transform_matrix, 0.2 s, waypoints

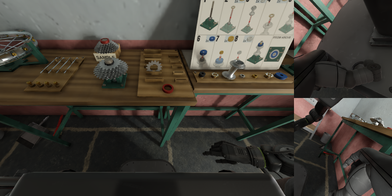R 181 -266 670, 0 42 -91, 34 85 40, 36, tips 13 6 104, 13 73 105, 5 37 63, -8 34 56, -18 33 50. L -28 211 262, -3 2 -100, -82 58 3, 7, tips 69 -15 70, 17 -32 58, 5 -37 62, -8 -34 55, -18 -33 50. Base. Head 0 52. Camera 125 0 1137, 62 0 -79, 0 -100 0
right matrix: -0.939 0.343 0.002 0.181 0.312 0.851 0.421 -0.266 0.143 0.396 -0.907 0.670; gripper: 0.036; thumb: 0.013 0.006 0.104; index: 0.013 0.073 0.105; middle: 0.005 0.037 0.063; ring: -0.008 0.034 0.056; little: -0.018 0.033 0.050
left matrix: -0.578 -0.816 -0.029 -0.028 -0.816 0.577 0.016 0.211 0.004 0.033 -0.999 0.262; gripper: 0.007; thumb: 0.069 -0.015 0.070; index: 0.017 -0.032 0.058; middle: 0.005 -0.037 0.062; ring: -0.008 -0.034 0.055; little: -0.018 -0.033 0.050
base: 0.000 0.000 0.000
head: 0.002 0.906

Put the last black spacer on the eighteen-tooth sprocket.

right matrix: -0.939 0.344 0.001 0.181 0.312 0.851 0.422 -0.266 0.144 0.397 -0.907 0.670
left matrix: -0.578 -0.815 -0.029 -0.028 -0.816 0.578 0.016 0.211 0.004 0.033 -0.999 0.250; thumb: 0.068 -0.014 0.070; index: 0.017 -0.031 0.058; middle: 0.005 -0.036 0.063
